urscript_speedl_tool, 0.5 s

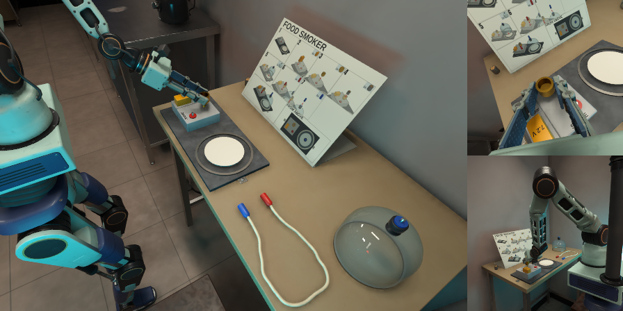R -86 488 706, 82 57 8, 10 0 -100, 35. Base. Camera 586, 3 74 67, 100 -4 0

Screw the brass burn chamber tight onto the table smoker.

speedl(in_tool([-0.003, -0.005, -0.001, 0.00, 0.00, 0.00]), a=5)
rq_move(210)
set_base([0.000, 0.000, 0.000])
